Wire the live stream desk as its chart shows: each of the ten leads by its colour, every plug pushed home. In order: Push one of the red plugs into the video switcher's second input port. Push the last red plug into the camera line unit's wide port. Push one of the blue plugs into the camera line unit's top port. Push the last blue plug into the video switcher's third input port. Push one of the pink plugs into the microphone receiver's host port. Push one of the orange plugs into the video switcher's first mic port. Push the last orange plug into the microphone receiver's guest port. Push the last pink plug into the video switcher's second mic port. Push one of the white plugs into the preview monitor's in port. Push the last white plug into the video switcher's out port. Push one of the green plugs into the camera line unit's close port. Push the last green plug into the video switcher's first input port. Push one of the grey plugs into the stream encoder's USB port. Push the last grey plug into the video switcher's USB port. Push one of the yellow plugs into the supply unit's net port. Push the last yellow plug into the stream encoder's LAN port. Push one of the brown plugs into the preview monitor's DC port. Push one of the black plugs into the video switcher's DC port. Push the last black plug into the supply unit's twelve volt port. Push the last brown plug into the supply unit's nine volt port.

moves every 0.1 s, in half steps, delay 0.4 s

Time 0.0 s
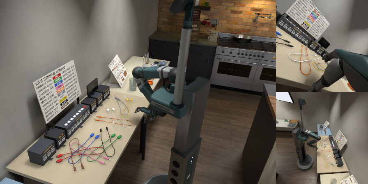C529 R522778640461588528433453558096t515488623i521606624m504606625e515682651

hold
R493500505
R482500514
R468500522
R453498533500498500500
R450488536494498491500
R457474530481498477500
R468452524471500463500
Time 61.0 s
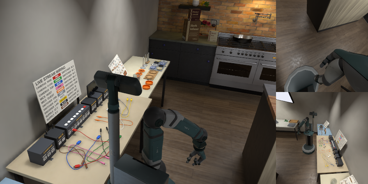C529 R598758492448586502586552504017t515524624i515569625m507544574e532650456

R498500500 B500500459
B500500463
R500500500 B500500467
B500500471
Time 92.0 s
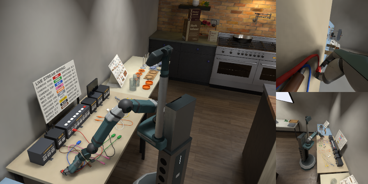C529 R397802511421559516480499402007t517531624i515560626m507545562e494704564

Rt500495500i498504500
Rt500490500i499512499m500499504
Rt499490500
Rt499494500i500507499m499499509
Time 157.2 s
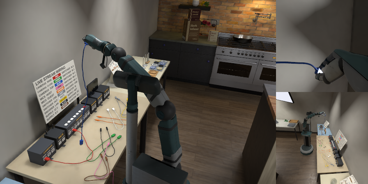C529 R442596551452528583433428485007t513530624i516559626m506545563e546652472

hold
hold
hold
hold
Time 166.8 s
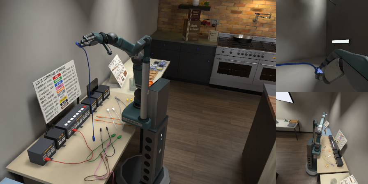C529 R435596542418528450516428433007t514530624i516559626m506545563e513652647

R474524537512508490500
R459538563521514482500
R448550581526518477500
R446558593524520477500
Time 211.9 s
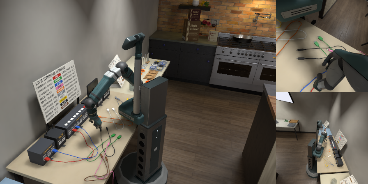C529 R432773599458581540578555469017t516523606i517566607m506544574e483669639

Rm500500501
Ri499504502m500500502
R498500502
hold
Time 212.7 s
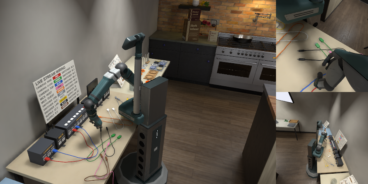C529 R432773599459582540579554472014t517526606i517568608m506543574e482670638

B481500472
R502498500 B471501458
B463502445
R500500502 B457502437
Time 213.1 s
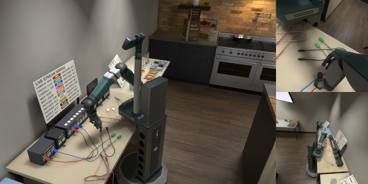C529 R432773600459582540579554472014t517526606i517568608m506543574e482670638

B452503432
B450503427
B450504427
B452503430
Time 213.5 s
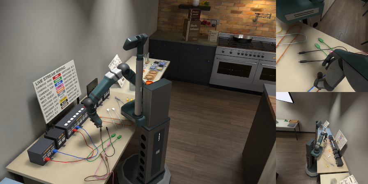C529 R433773604464582545575554463014t517526606i517568608m506543574e487670636

B456503437
B462502446
B470502458
B479501471
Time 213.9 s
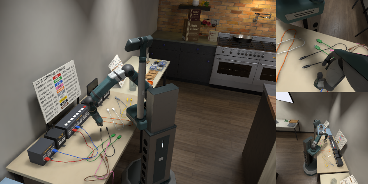C529 R436773611474582552566554447014t517526606i517568608m506543574e496670631

R500500500 B489501486
R500500498 B492500503
B484500521
B471499538
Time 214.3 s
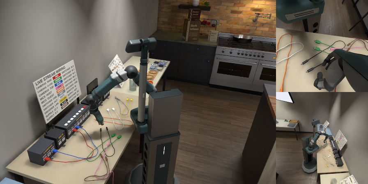C529 R439773615483582555556554437014t517526606i517568608m506543574e501670625

R504498491 B463499547
B465499545
B476500532
hold
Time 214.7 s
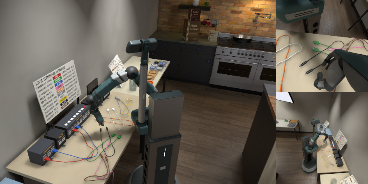C529 R440774611484582555556554437014t517526606i517568608m506543574e503670619

hold
R497500507
hold
hold
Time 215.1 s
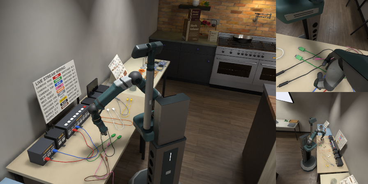C529 R449773582477581553563554445014t517526606i517568608m506543574e509670599

hold
R509512494504488487500 B500500500
R519524484507474472500
R527540472510458453500
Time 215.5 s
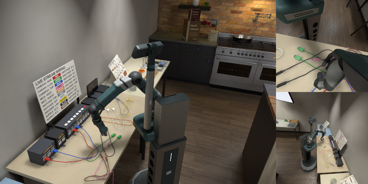C529 R448773582477582553563554445014t517526606i517568608m506543574e509670599

R534554465511448439500
R536560465508450433500
R533560467507456438500
R523552479502472459500
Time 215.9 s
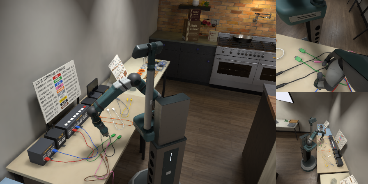C529 R450776580480583553573548452014t517526606i517568608m506543574e506673596

R512538490502486479500
R506520497500496492500
R502506500
R500500502500500500500
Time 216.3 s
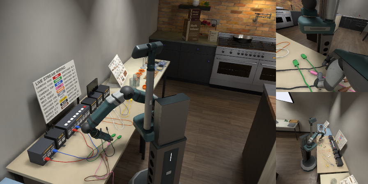C529 R458788573499584554599510486014t517526606i517568608m506543574e494694584

hold
R500502502
R501516516498502500500
R502532532496504501500
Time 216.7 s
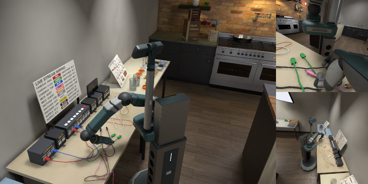C529 R460793572504584554600500492014t517526606i517568608m506543574e492701581

R501546540496506501500
R501550538498508500500
R500538524
R502522510
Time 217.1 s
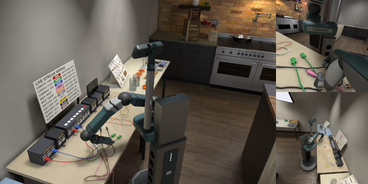C529 R460794573505584554600500491014t517526606i517568608m506543574e492701582

R503510504
hold
R500500500
hold
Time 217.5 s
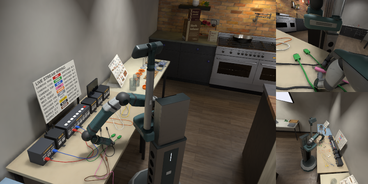C529 R460804581507585552599500487014t517526606i517568608m506543574e489704585

hold
hold
hold
Rt501505500i501495500
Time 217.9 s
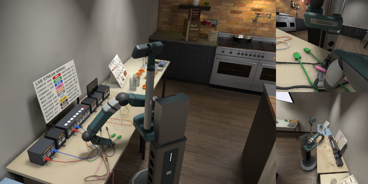C529 R461805581507585552599500487014t517526606i517567608m506543574e488704585

hold
Rt500504500i500495500
Rt500502500i500495500
Rt500501500i501495500
Rt500502500i501495500
Rt500503500i501495500
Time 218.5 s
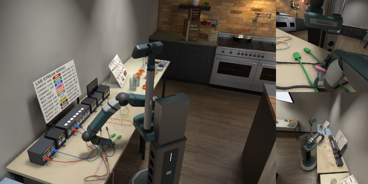C529 R461805581507585552599500487009t518529606i518564608m506543574e488704585

Rt500504500i500495500
Ri500494500
Rt500498500i501494499
Rt500503498i501495497m500500499
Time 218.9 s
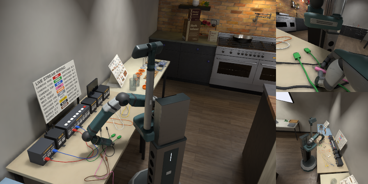C529 R461805581507585552599500487004t518532606i519559608m506543574e488704585

Rt501510494i502490493m500500497
Rt502517491i503487490
Rt501514493i503487492m500500497
Rt501510495i502491494m500500497
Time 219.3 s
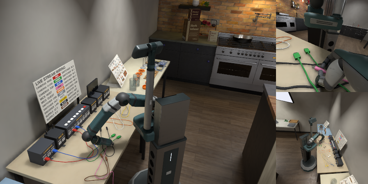C529 R461805581507585552599500487001t518533607i519555609m506543574e488704585

Rt501508496i502492495m500500497
Rm500500497
Rm500500497
Rm500500497
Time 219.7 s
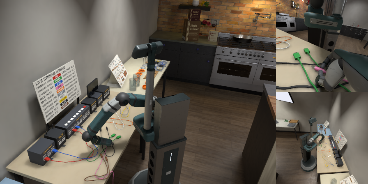C529 R461805581507585552599500487001t518533607i519555609m506543571e488704585

hold
R500496502m500500497
R501484508500502500500
R502470512
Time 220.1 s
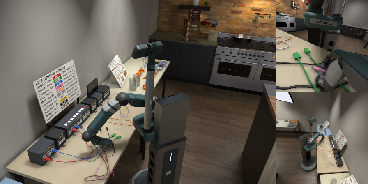C529 R461805581507585552599500487001t518534607i520555609m506543568e488704585

R503464514500504500500m500501498
R503468514
hold
R500496502
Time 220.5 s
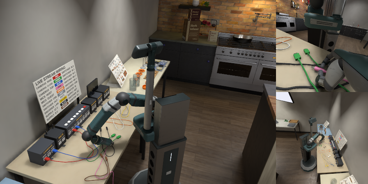C529 R461804581507585552599500486001t518534607i520555609m506544564e488703586

hold
hold
R500496500
R499486496
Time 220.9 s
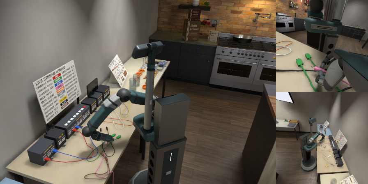C529 R461798584508585552599500485001t518534607i520555609m506545563e490698588

R498472490500498502500
R499456492503502504500
R494444501505508507500
R487442529511526516500
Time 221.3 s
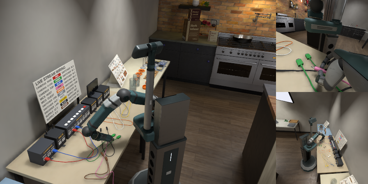C529 R461798584508585552599500485001t518534607i520555609m506545563e490698588

R482444556519544523500
R477448573523554526500t501509495i501491494
R474450578526560528500t501511495i501489494
R474450580525562526500t501512494i501488493
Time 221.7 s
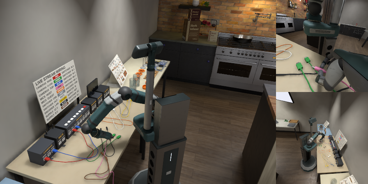C529 R460789583507584553598503482001t518534607i520555609m506545563e492693589

R474448580525564524500t501514493i501487491
R474446578526566522500t501513493i501487491m500501500
R474446576526566520500t501508496i501491494
R475440572526564520500
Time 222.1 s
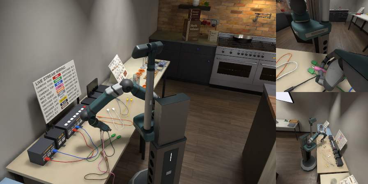C529 R456777598514577563582526450001t518534607i520555609m506545563e494684600

R476434570524564518500
R478430565524564518500
R476426559523564516500
R476422557521564516500
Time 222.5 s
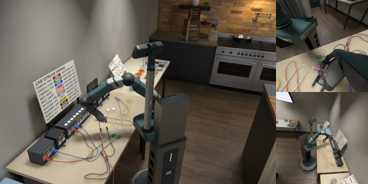C529 R450765615533568565544550425001t517534607i520555610m506545563e496678613

R478422559522564518500
R481420561521564523500
R480420559519564525500t501510495i500490493
R480420559517566525500t502511494i501488492
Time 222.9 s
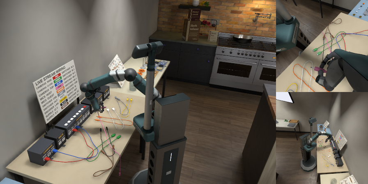C529 R446750630555563555499567425001t517534607i520555610m506545563e500674623

R480418559515566528500t502513493i502487491
R484414554513566528500t502514492i503486490
R490410545512564530500t501513493i503487491
R496406531510562531500t501509496i502491494
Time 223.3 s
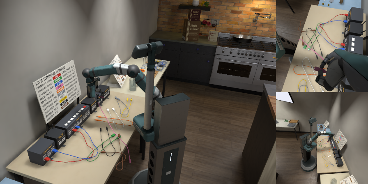C529 R442733643567566535456573447001t517534607i519555610m506545563e505669630

R500400520508560531500t501509495i502490493
R502398512506556531500t501511494i502488492
R505398507502554532500t501509495i501490493
R507398505500554533500t501511494i500489492
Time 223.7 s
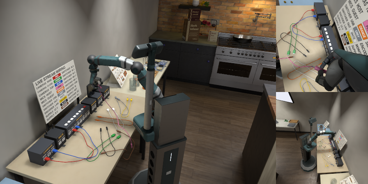C529 R438715654563577509424564485001t518534607i519555609m506545563e513665634

R509398502498552533500t501513494i500487491
R509400502494550536500t502514493i501486490
R509400504492550536500t502516491i504485489
R509400504491550536500
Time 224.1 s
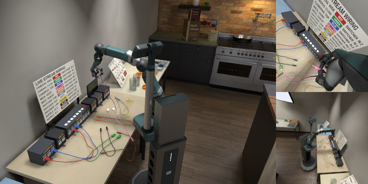C529 R438693656542590489413544524001t518534607i521555609m506545563e523659633

R509400502487548537500
R508402500485544537500
R509402502483542540500
R509404502481542540500
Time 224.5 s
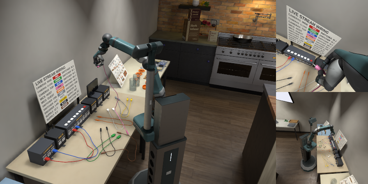C529 R438672656511596475420523556001t518534607i519555609m506545563e534654630

R511404502479540541500
R508404500477536543500
R508406500476534543500
R508406500474532544500
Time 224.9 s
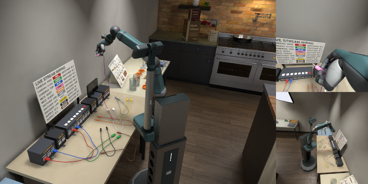C529 R438650656473591467439511579001t518534607i519555609m506545563e542652628

R506406501469530542500
R506408497467526543500
R505412493465524541500
R513418481460520538500
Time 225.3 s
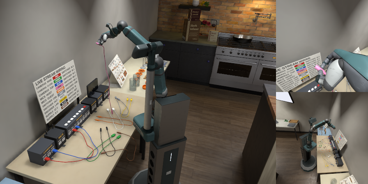C529 R439628656438570465460510591001t518534607i519555609m506545563e547651626

R518432466456514535500
R526458442454508525500
R535480424454502517500t500515492i503486491
R543496415453498509500t500513493i503488492
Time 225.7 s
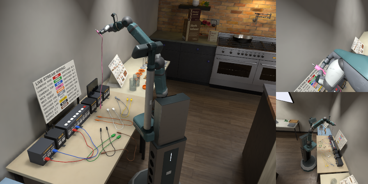C529 R439607656414539467474522594001t518534607i519555609m506545563e549651625

R549502412451496501500t500514492i503486491
R553502413452496495500t501516491i503485489
R552502417456496492500
R544502433466496490500i503484489
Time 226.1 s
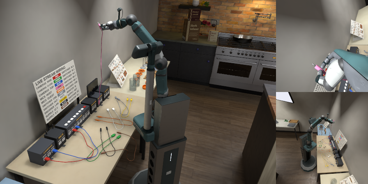C529 R444596644406509466474548584001t518534607i519555609m506545563e555650623

R534502451476496490500
R517502472487498494500
hold
Rt501514492i503486490
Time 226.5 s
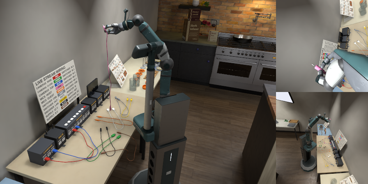C529 R455596627407497463474574561001t518534607i519555609m506545563e565650621

Rt500510495i501489493
Rt500508496i501491495
R500500498
Ri498492495
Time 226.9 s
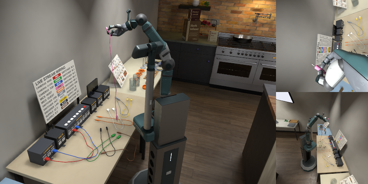C529 R460596621407496463476582552001t518534607i519555609m506545563e566650622

R500500500500500500500i502491494
hold
hold
hold
